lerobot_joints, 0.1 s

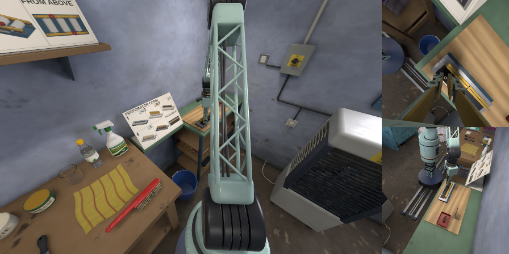R joints 50 44 103 0 33 90, 530 -599 917, 0 0 -100, 64 -77 0, 14. Torso joints 162. Base. Camera 36 147 1600, 50 -57 -65, -75 -66 0
{"j1.pos": 50.1, "j2.pos": 44.2, "j3.pos": 102.7, "j4.pos": -0.1, "j5.pos": 33.1, "j6.pos": 90.0, "grip.pos": 8, "t1.pos": 161.6, "forward.pos": 0.0, "left.pos": 0.0, "turn_left.pos": 0.0}

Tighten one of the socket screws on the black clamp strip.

{"j1.pos": 50.1, "j2.pos": 44.2, "j3.pos": 102.7, "j4.pos": -0.1, "j5.pos": 33.0, "j6.pos": 70.0, "grip.pos": 8, "t1.pos": 161.6, "forward.pos": 0.1, "left.pos": -0.1, "turn_left.pos": 0.0}
